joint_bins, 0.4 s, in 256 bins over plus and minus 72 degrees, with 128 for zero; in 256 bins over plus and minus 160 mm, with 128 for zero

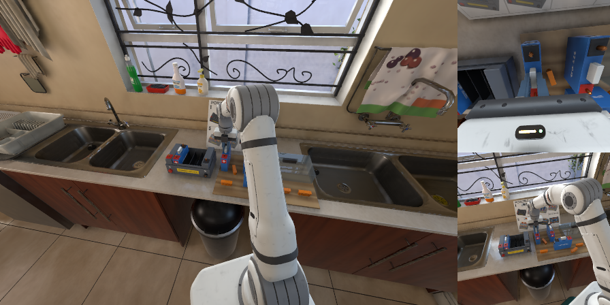R joints 3 35 88 0 57 22, 652 -28 119, 0 0 -100, -41 -91 0, 12. Torso joints 533. Base. Camera 5 128 673, 73 -19 -66, -26 -97 0

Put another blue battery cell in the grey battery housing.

128 126 127 128 131 128 0 128 128 128 128
